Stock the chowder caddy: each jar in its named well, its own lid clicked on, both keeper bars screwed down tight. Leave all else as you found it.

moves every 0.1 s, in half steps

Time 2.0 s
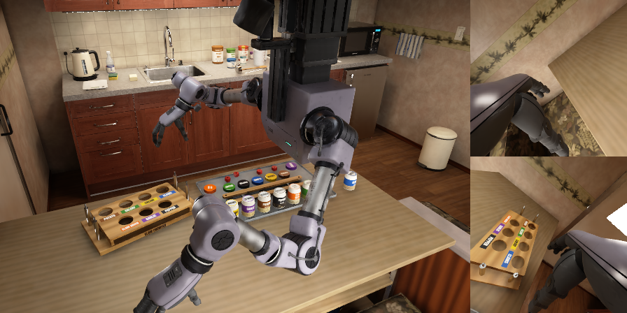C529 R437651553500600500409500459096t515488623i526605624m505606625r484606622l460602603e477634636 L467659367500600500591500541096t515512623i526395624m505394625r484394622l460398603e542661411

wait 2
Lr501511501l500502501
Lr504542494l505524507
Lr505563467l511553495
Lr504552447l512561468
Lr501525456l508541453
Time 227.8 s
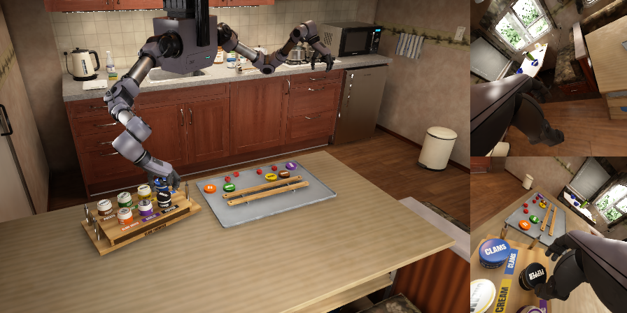C529 R435677510500600500597500525059t515510624i524584625m505584625r489540566l473537560e384616575 L615617712500600500418500558066t515494625i524412625m505413626r489460566l473462559e548624761

hold
R497502501
R496504503
R493506506
R493512506
R494518504
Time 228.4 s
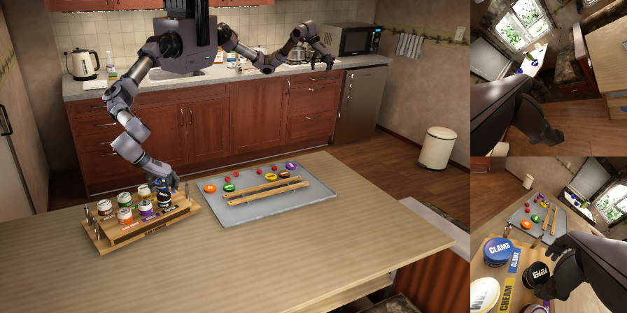C529 R434679511500600500597500525059t515510624i524584625m505584625r489540566l473537560e382616576 L615617712500600500418500558066t515494625i524412625m505413626r489460566l473462559e548624761

R498522504
R501524503
R500524500
R500522500t500503500i500497500m500498500
R500516500t500506500i499494500m500494500
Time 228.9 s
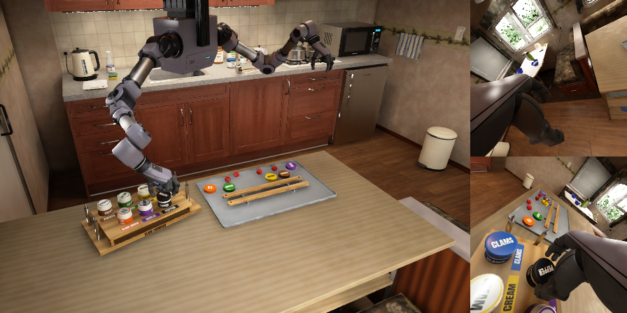C529 R434685512500600500597500525057t515511624i524583625m505583625r489540566l473537560e385619576 L615617712500600500418500558066t515494625i524412625m505413626r489460566l473462559e548624761

R500512500t500509500i499491500m500491500
Rt500511500i499490500m500489500
Rt500501500i500499500m500499500
Rt500512498i500496499m500496498r500500498l500500498
Rt501524495i499491498m500491497r500500497
Rt502529493i499487498m500487496l500500497
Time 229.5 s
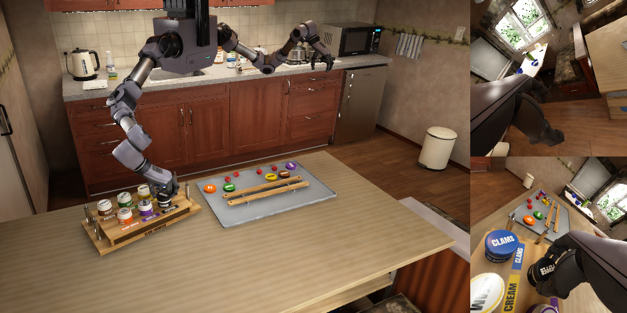C529 R434686512500600500597500525047t515517624i523578625m505579625r489540565l473537558e386620576 L615617712500600500418500558066t515494625i524412625m505413626r489460566l473462559e548624761

Rt502526494m500486497r500500497
Rt503528493i499484497m500483496r500500497l500500498
R500498500l500500498
R500496500r500500497l500500498
R500494500
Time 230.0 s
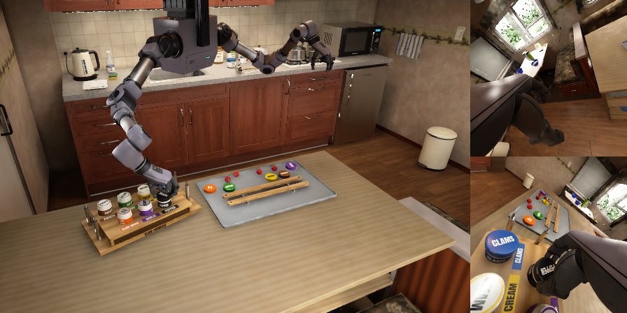C529 R434686512500600500597500525046t515517624i523577625m505578625r489540561l473537555e385620576 L615617712500600500418500558066t515494625i524412625m505413626r489460566l473462559e548624761

R501492498r500501497l500501498
R500492500
R500492500
Rm500485496r500501498l500501498
R500498500
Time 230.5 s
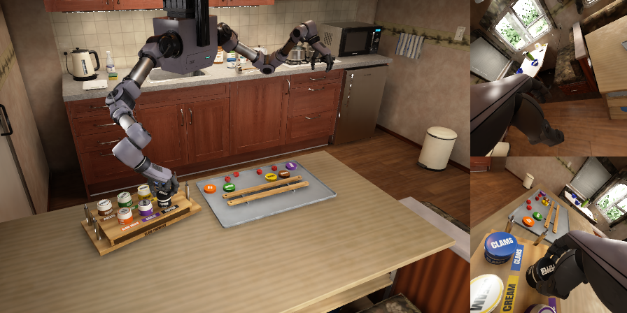C529 R434684512500600500597500525046t515517624i523577625m505578625r488541558l473538553e384619576 L615617712500600500418500558066t515494625i524412625m505413626r489460566l473462559e548624761

hold
Rr500501499l500501499
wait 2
R500504500
R500508500
R500512500
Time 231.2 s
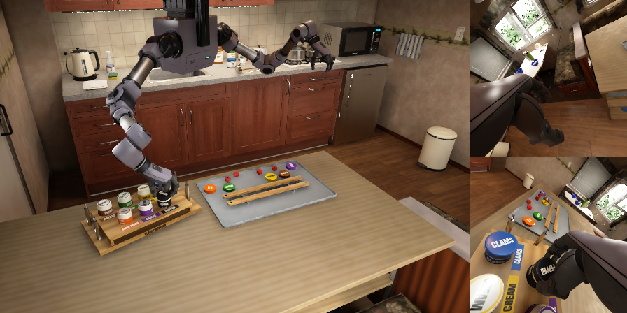C529 R434685512500600500597500525046t515517624i523577625m505578625r488543556l472540551e385620576 L615617712500600500418500558066t515494625i524412625m505413626r489460566l473462559e548624761

R500512500t502519497i499491499m500490498
R500510500t500505500i500498500m500497500
Rt500499500i500501500m500501500
R498506499
Ri500501500m500501500
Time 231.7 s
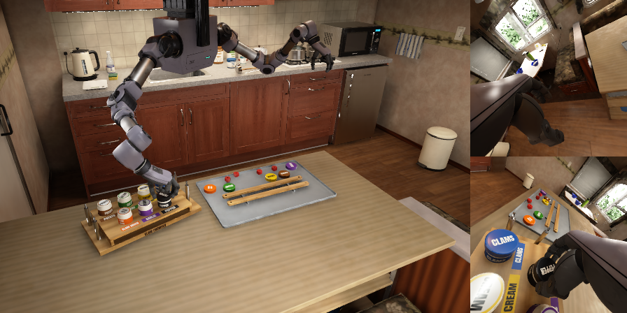C529 R434687512500600500597500525050t515515625i523578625m505580625r488543556l472540551e386621577 L615617712500600500418500558066t515494625i524412625m505413626r489460566l473462559e548624761

R500500500t500499500i500501500m500501500
R500490500t500497500i500503500m500504500
R502470501t500493500i501507500m500507500r500499504l500499503
R508450506500502500500t500495500i500505500m500505500r500498506l500499504
R519438520500506500500t500497500i500502500m500501500r500497507l500499504
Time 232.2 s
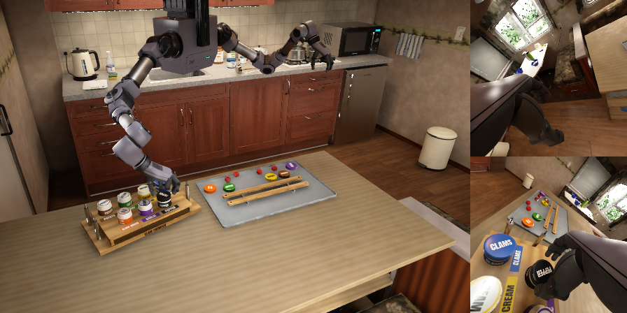C529 R434681512500600500597500525061t515509625i524584625m505586625r488541559l473539553e382618576 L615617712500600500418500558066t515494625i524412625m505413626r489460566l473462559e548624761

R533440538500514500500m500498500r500499506l500499505
R547460551500526500500t500501500r500500504
R554484559500536500500r500500503l500499503
R560504566501540498500
R555514561501538498500l500500501
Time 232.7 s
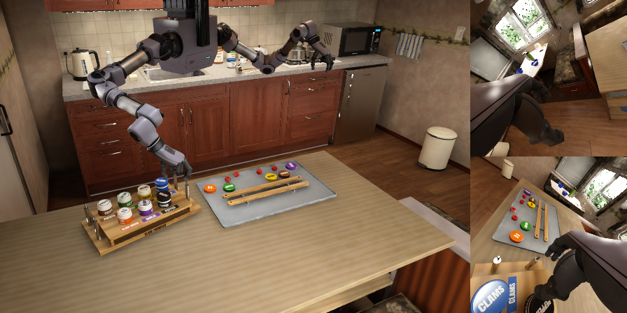C529 R446673524499600499600501501059t515510625i524584625m505584625r489540566l473538559e368600577 L615617712500600500418500558066t515494625i524412625m505413626r489460566l473462559e548624761

R547516551501532498500l500500501
R537514539501526498500
R533516533501522498500
R534520536499522497500
R542526546498528499500
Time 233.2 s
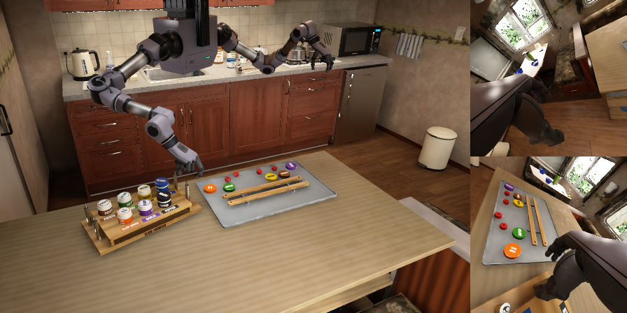C529 R455677534500600500598500479059t515510625i524584625m505584625r489540566l473538560e366610582 L615617712500600500418500558066t515494625i524412625m505413626r489460566l473462559e548624761

R550532554500536500500
R555536557500538500500
R554538554500534500500
R549544552498524499500
R541548544497512501500
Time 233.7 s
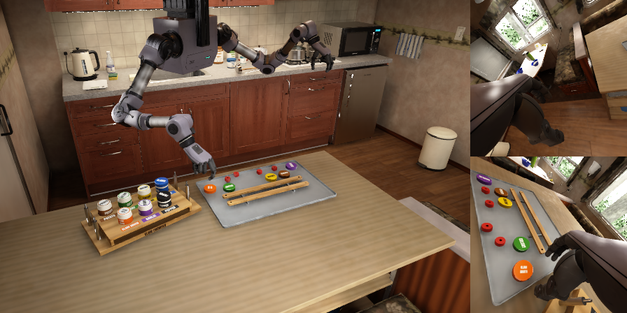C529 R470687549501600500587500450059t515510625i524584625m505584625r489540566l473538560e380646605 L615617712501600500418500558066t515494625i524412625m505413626r489460566l473462559e548624761

R526554530
R516552517
R506538507500500500500
R502522501
R500512500
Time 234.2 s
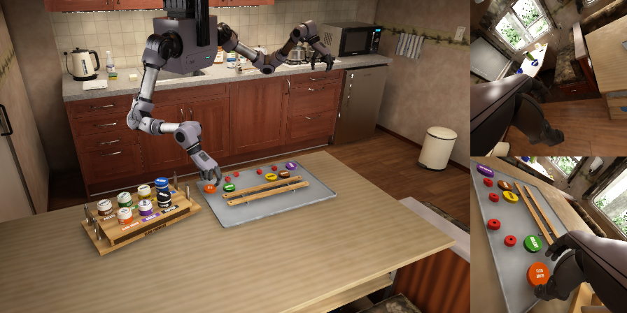C529 R474697553500600500586500449059t515510625i524584625m505584625r489540566l473538560e389655616 L615617712500600500418500558066t515494625i524412625m505413626r489460566l473462559e548624761

R500506500
R500502500
hold
hold
R498504499
R499510497
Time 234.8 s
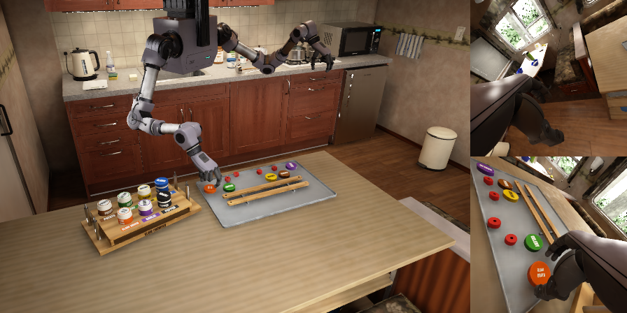C529 R474698553500600500586500449059t515510625i524584625m505584625r489540566l473538560e390655616 L615617712500600500418500558066t515494625i524412625m505413626r489460566l473462559e548624761

R499518497
R500522500
R499526502
R500524500t500501500i500498500m500498500
R500518500t500505500i499495500m500495500
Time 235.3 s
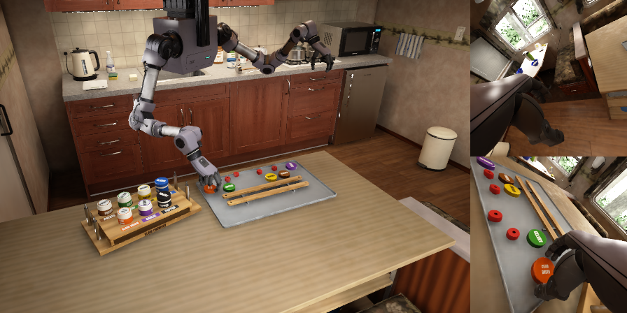C529 R474703553500600500586500449059t515510625i524584625m505584625r489540566l473538560e391656618 L615617712500600500418500558066t515494625i524412625m505413626r489460566l473462559e548624761

R500512500t500508500i499491500m500491500
Rt500511500i499490500m500489500
Rt500507500i499493500m500493500
Rt501510499i500497500m500497499r500500499l500500499
R500502500t502522496i500493499m500494497r500500497l500500497
Rt502531493i499488498m500489496
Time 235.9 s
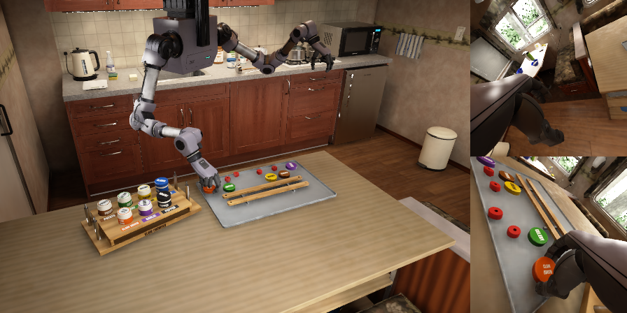C529 R474706553500600500586500449047t515516625i523578626m505577625r489540564l473538558e392656619 L615617712500600500418500558066t515494625i524412625m505413626r489460566l473462559e548624761

Rt502529493i499487497m500488496r500500497
R500498500t502530493i499483497m500484496r500500497l500500498
R499482497t503529493l500500498
R500462491r500500497l500500498
R501438470t504530492m500485496r500501497l500500498
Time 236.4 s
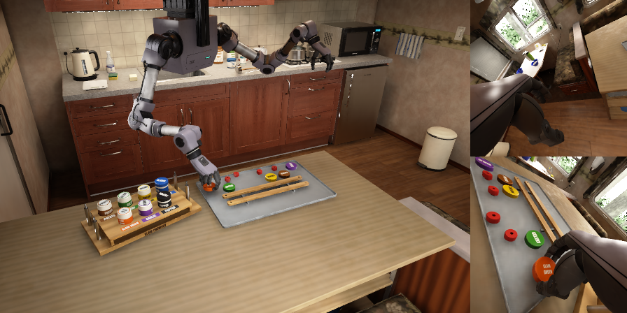C529 R473701552500600500586500449046t514516625i523577626m505576625r489540560l473538555e390655617 L615617712500600500418500558066t515494625i524412625m505413626r489460566l473462559e548624761

R501426447
R495426422r500501498l500501498
R491440407
R484454397r500501498l500501498
R478464392
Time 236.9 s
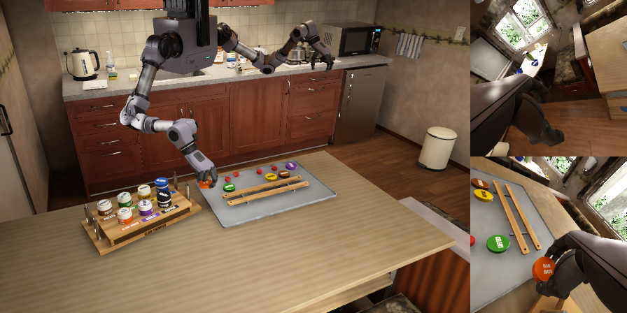C529 R472686533500600500586500449046t515516624i523577626m505576625r488541557l473539552e389644597 L615617712500600500418500558066t515494625i524412625m505413626r489460566l473462559e548624761

R466474393
R459478394r500501499l500501499
R449484398
R438488407
R426490414
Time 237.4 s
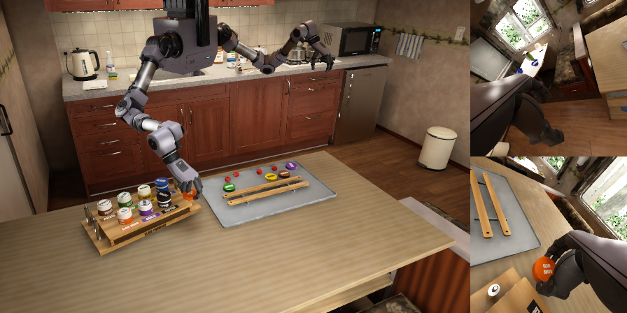C529 R460681506500600500586500449046t515516624i523577626m505576625r488543555l472540551e390632583 L615617712500600500418500558066t515494625i524412625m505413626r489460566l473462559e548624761

R417490423
R409490435
R401490447
R393492456
R392494467
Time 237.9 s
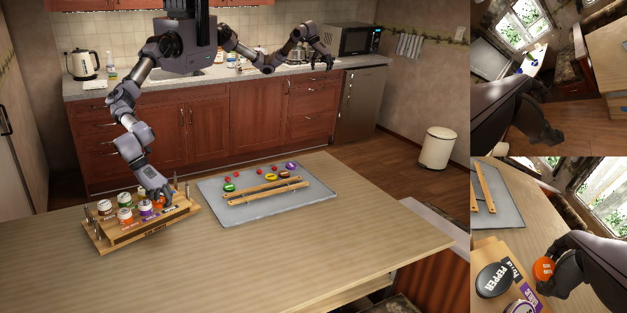C529 R435678491500600500586500449046t515516624i523577626m505576625r488543555l472540551e384619576 L615617712500600500418500558066t515494625i524412625m505413626r489460566l473462559e548624761

R388494476
R386494484
R393498492
R409504497
R441512499
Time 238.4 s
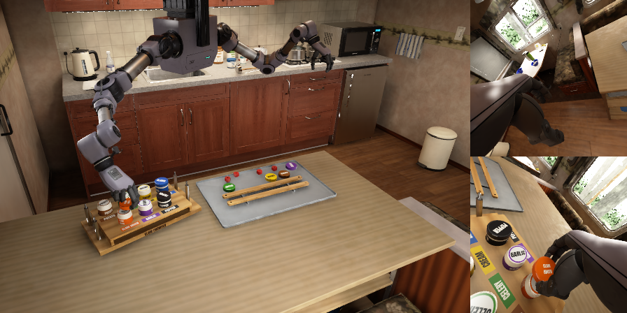C529 R406678487500600499586500449046t515516624i523577626m505576625r488543555l472540551e375608575 L615617712500600500418500558066t515494625i524412625m505413626r489460566l473462559e548624761

R469518501
R490518502
R497516501
hold
R502504501
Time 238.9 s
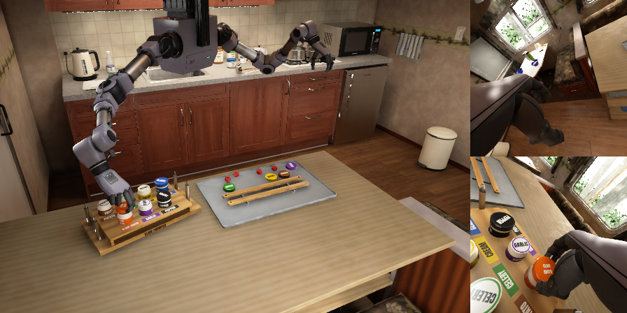C529 R404681487500600500586500449046t515516624i523577626m505576625r488543555l472540551e377610575 L615617712500600500418500558066t515494625i524412625m505413626r489460566l473462559e548624761

hold
hold
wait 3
R502500496505500509500
R505502494508500515500
R512504493511500519500
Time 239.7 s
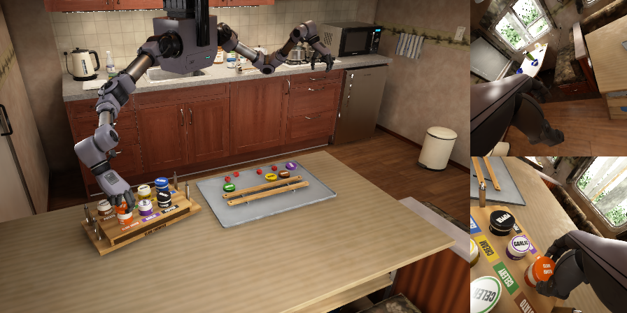C529 R403681487496600502586504449046t515516624i523577626m505576625r488543555l472540551e381612574 L615617712500600500418500558066t515494625i524412625m505413626r489460566l473462559e548624761

R509506495511500519500
R508506497508500515500
R503506499505500509500
R497506501
R494506504
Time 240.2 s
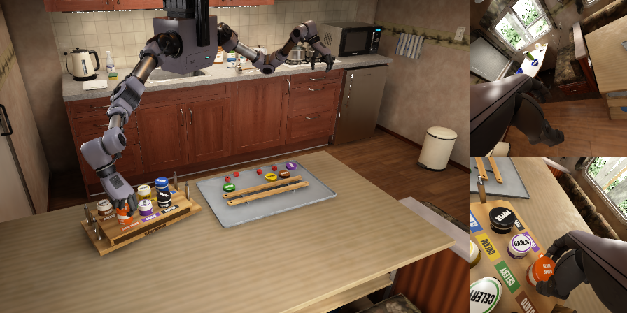C529 R405683487485598509585518450046t515516624i523577626m505576625r488543555l472540551e392614571 L615617712500600500418500558066t515494625i524412625m505413626r489460566l473462559e548624761

R491506505497500496500
R491504505494500493500
R492502503491500487500
R496504505489500481500
R496504503491500482500
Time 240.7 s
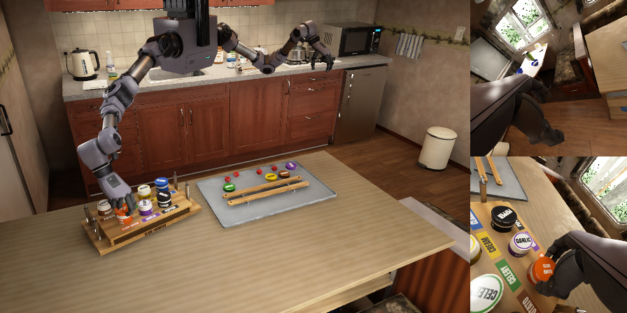C529 R403684487491600504586510449046t515516624i523577626m505577625r488543555l472540551e382613574 L615617712500600500418500558066t515494625i524412625m505413626r489460566l473462559e548624761

R500506500493500486500
R503504499495500491500
hold
hold
R501500498501500498500
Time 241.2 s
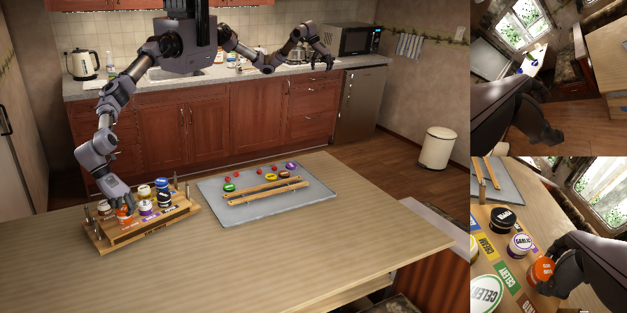C529 R404685487500600500586500449046t515516624i523577626m505576625r488543555l472540551e380612575 L615617712500600500418500558066t515494625i524412625m505413626r489460566l473462559e548624761

hold
R500500500
hold
hold
hold
R500502500
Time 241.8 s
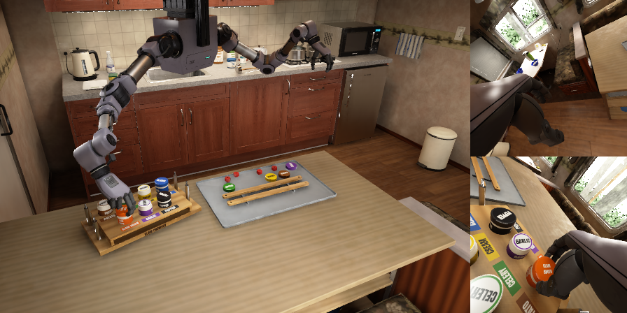C529 R404685487500600500586500449046t515516624i523577626m505576625r488543555l472540551e381612574 L615617712500600500418500558066t515494625i524412625m505413626r489460566l473462559e548624761

R500504500
R500504500t502523496i499487498m500489497
Rt501508499i500496499m500496499
Rt500499500i500501500m500501500
R500500500
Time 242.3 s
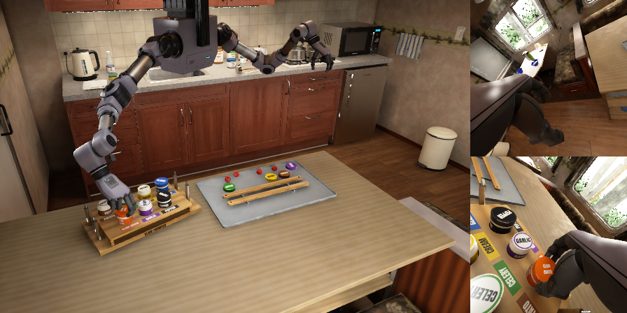C529 R404686487500600500586500449048t515515624i523578625m505577625r488543555l472540551e381613574 L615617712500600500418500558066t515494625i524412625m505413626r489460566l473462559e548624761

Ri500501500m500501500
Rt500500499i500501500m500501500
Rt500498500i500503500m500503500
Rt500494500i501507500m500507500r500499503l500499502
Ri501505500r500499505l500499504
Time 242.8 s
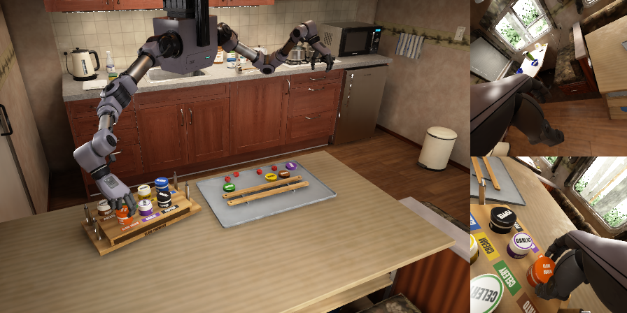C529 R404686487500600500586500449058t515510624i524584626m505583625r488542557l472539552e381613574 L615617712500600500418500558066t515494625i524412625m505413626r489460566l473462559e548624761

Rt500497500i500502500m500503500r500499505l500499504
Rr500499506l500499505
Rt500501500m500499500r500499505l500499504
Rr500499505l500499504
hold
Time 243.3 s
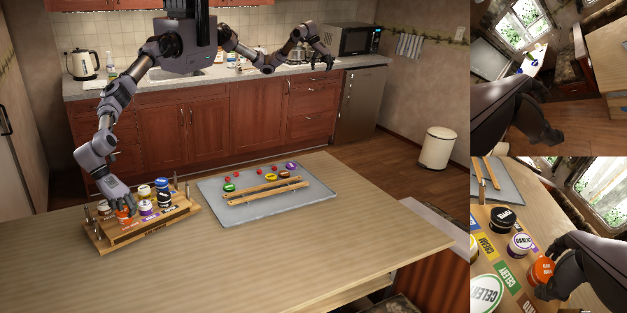C529 R404686487500600500586500449060t515509624i524584626m505584625r489540565l473538559e381613574 L615617712500600500418500558066t515494625i524412625m505413626r489460566l473462559e548624761

R500498500
R500482500
R499466497
R499460493
R501464489
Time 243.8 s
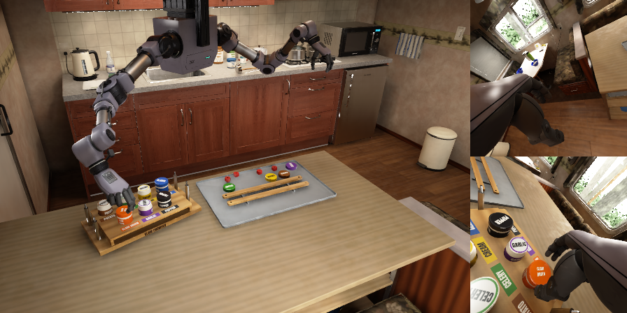C529 R403679486500600500586500449060t515509624i524584626m505584625r489540566l473538559e378609574 L615617712500600500418500558066t515494625i524412625m505413626r489460566l473462559e548624761

R502478492
R500492496
hold
hold
hold
Rt516509501i501510499m500504501r500500501
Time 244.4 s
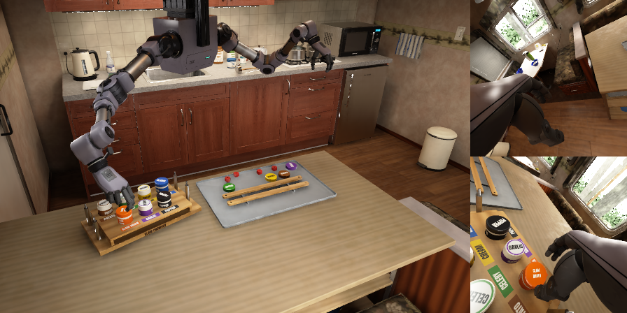C529 R403677485500600500586500449060t515510624i524584626m505584625r489540566l473538559e379608574 L615617712500600500418500558066t515494625i524412625m505413626r489460566l473462559e548624761

Rt542529494i503531493m500516501r500499516l500499506
Rt554553478i505544484m500541497r499525548l499509530
Rt539569461i505546475m500555484r494577548l491546544
Rt498571455i503527481m500546480r491598519l485576526
Rt483548469i502513489m500525485r493578489l485572501
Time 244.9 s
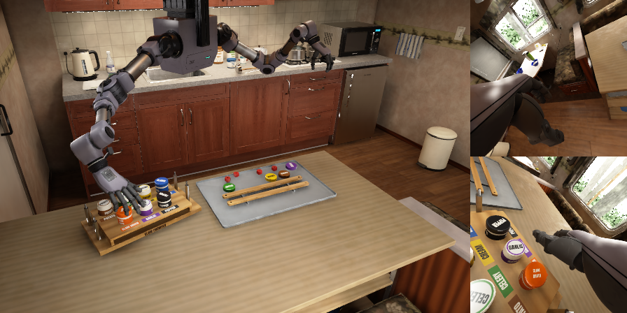C529 R403677485500600500586500449035t569591582i530638602m505643611r482621616l462593604e379609574 L615617712500600500418500558066t515494625i524412625m505413626r489460566l473462559e548624761

Rt486520487i501505495m500511491
Rt496500501i499492508m500498501r499510492
Rt498484510i496463525m500457518r502481512l500498501
Rt489471513i493430528m500410503r506434514l508462513
Rt476459508i492420515m500405467r508405482l515428495
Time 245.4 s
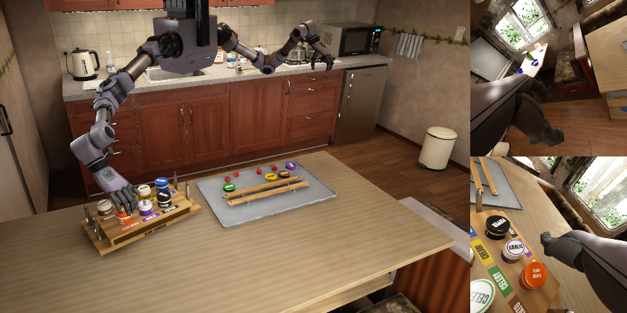C529 R403677485500600500586500449002t555589584i526607624m505605625r483616617l459608597e379609574 L615617712500600500418500558066t515494625i524412625m505413626r489460566l473462559e548624761

Rt466456497i495444502m500438454r506425454l514429471
Rt475470494m500480466r502465449l508458460
Ri499491498r500494473
Rt496495496m500499494
Rt497497498i500496499m500500495l500500495
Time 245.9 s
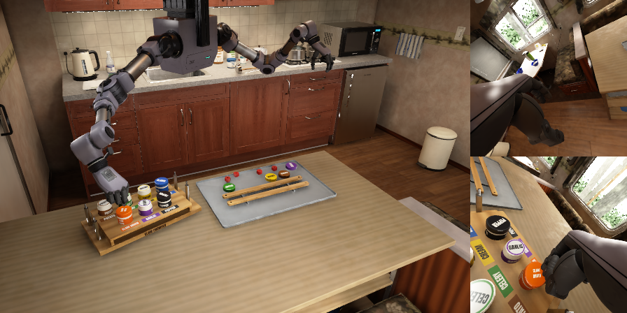C529 R403677485500600500586500449000t523546581i521550626m505543577r489540567l473537564e379608574 L615617712500600500418500558066t515494625i524412625m505413626r489460566l473462559e548624761

R500510500t499498499i500498499l500500496
R500520500t498499499i500497499
R500528500
R500526500i500499500l500500499
R500522500
